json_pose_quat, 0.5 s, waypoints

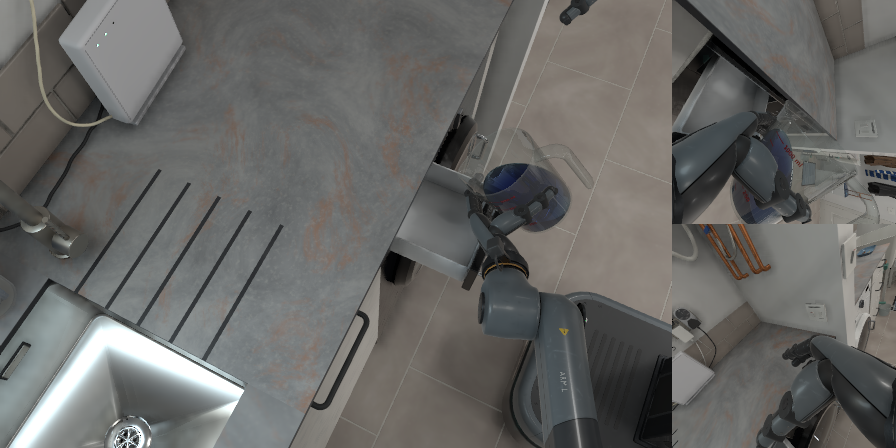R 502 -193 1163, 69 49 -54, 44 -87 -23, 96, tips 17 -13 122, 29 106 124, 6 107 125, -18 107 121. L 444 -7 946, -20 -98 3, -76 17 63, 96, tips 17 11 122, 30 -117 115, 6 -110 123, -18 -108 120. Camera 465 481 1799, 22 -33 -92, -89 -45 -5
{"right": {"position": [0.502, -0.193, 1.163], "rotation": [0.209, -0.863, -0.151, -0.434], "gripper": 0.096, "thumb": [0.017, -0.013, 0.122], "index": [0.029, 0.106, 0.124], "middle": [0.006, 0.107, 0.125], "ring": [-0.018, 0.107, 0.121]}, "left": {"position": [0.444, -0.007, 0.946], "rotation": [0.676, 0.596, -0.361, 0.241], "gripper": 0.096, "thumb": [0.017, 0.011, 0.122], "index": [0.030, -0.117, 0.115], "middle": [0.006, -0.110, 0.123], "ring": [-0.018, -0.108, 0.120]}}

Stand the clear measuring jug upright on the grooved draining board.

{"right": {"position": [0.501, -0.193, 1.163]}, "left": {"position": [0.426, -0.002, 0.929], "rotation": [0.717, 0.578, -0.342, 0.186], "gripper": 0.093, "thumb": [0.020, -0.024, 0.124], "index": [0.031, -0.102, 0.121], "middle": [0.005, -0.093, 0.125], "ring": [-0.019, -0.104, 0.122]}}
